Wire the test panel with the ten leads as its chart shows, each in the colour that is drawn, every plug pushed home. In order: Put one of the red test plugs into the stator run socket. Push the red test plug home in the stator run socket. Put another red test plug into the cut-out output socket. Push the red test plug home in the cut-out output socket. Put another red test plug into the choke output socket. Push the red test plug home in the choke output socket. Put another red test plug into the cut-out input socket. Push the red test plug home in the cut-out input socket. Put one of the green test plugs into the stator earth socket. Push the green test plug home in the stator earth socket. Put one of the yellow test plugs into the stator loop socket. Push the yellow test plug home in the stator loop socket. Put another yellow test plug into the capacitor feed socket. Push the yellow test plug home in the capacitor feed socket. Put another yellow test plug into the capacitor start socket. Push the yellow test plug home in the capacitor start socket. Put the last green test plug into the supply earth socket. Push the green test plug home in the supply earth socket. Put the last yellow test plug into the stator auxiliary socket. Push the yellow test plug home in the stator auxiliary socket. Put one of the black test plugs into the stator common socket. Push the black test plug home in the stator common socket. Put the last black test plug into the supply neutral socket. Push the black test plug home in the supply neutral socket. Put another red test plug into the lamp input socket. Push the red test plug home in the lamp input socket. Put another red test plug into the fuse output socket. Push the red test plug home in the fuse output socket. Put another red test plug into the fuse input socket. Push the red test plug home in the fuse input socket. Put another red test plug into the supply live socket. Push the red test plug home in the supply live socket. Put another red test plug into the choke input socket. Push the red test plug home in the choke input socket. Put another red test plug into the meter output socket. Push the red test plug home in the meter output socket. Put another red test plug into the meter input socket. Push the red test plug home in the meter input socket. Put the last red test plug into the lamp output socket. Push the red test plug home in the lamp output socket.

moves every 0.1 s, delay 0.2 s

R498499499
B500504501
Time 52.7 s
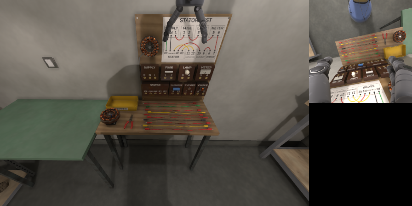C539 R535525402500600500404500528153t500408677i515590678m485590678e576441294 E516539

B500513502
B500526505
B500539507
B500550509
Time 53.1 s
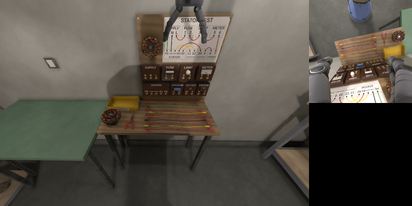C539 R534525403499600500404499528153t500408677i515590678m485590678e574442295 E516539

B500558511
B500563512
B500564512
B500563512
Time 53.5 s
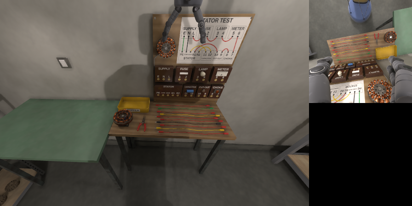C539 R534526402500600500404500528153t500408677i515590678m485590678e578442294 E516539

B499559511
B499552509
B500542508
B501530506
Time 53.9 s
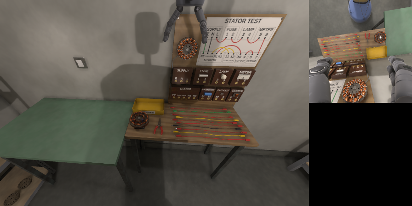C539 R535526402500600500404500528153t500408677i515590678m485590678e580441293 E516539

B500516503
hold
hold
hold
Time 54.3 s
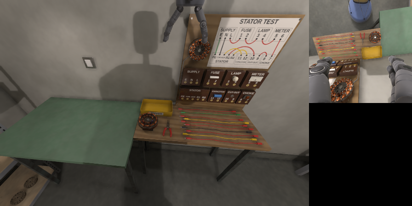C539 R536526402500600499404500528153t500408677i515590678m485590678e578441294 E516539

hold
hold
R496499500
R498496499
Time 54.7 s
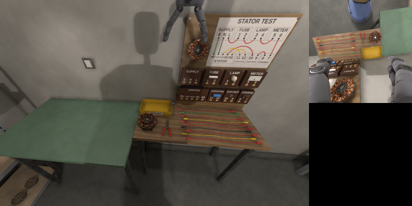C539 R535526402499600500404500528153t500408677i515590678m485590678e576442295 E516539

R500491498e500495503
R499486498e500489503
R498482499e500483504
R497479499e498481504
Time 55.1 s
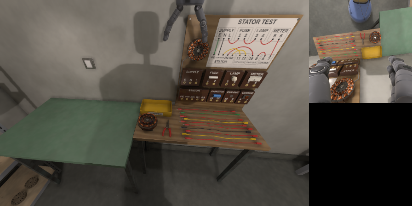C539 R535525402499600500404500528153t500408677i515590678m485590678e576442294 E516539

R498474499e497479503
R498472499e495479502
R498473499e495479502
R498476499e497480503
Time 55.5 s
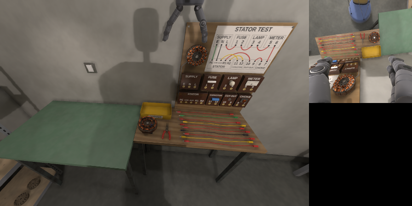C539 R535524402499600500404500528153t500408677i515590678m485590678e575441294 E516539

R498477499e499481504
R498477499e499481504
R498479499e500481503
R498478499e499481503
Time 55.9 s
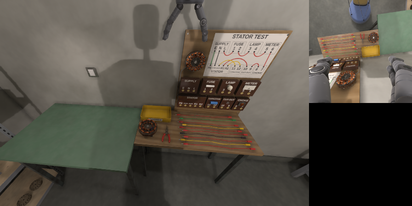C539 R535524402499600500404500528153t500408677i515590678m485590678e575442294 E516539

R498478498e499481503
R498477498e498481503
R498479499e499482503
R498479499e499482504
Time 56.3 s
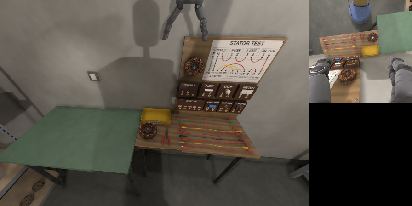C539 R535524402499600500404500528153t500408677i515590678m485590678e575441294 E516539

R499478499e499481504
R498477499e498480503
R498477499e498480503
R498478498e499481504
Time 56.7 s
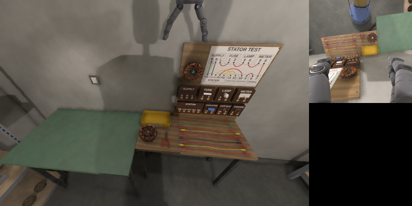C539 R535524402499600500404500528153t500408677i515590678m485590678e575442294 E516539

R498479499e500481504
R498477499e498481504
R498477499e498481504
R498478499e498481503
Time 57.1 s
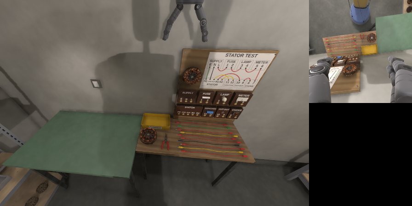C539 R535524402499600500404500528153t500408677i515590678m485590678e575442294 E516539

R498479499e499481503
R498479498e500481504
R498482498e503482505
R498487499e502487505
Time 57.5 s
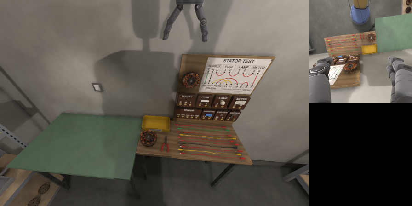C539 R535524402499600500404500528153t500408677i515590678m485590678e575441294 E516539

R498492499e500494505
hold
R498498499
hold
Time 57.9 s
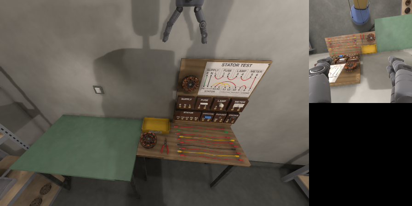C539 R535526402499600500404500528153t500408677i515590678m485590678e576442294 E516539

hold
E499500
E486503
E459508
E425514
E399518
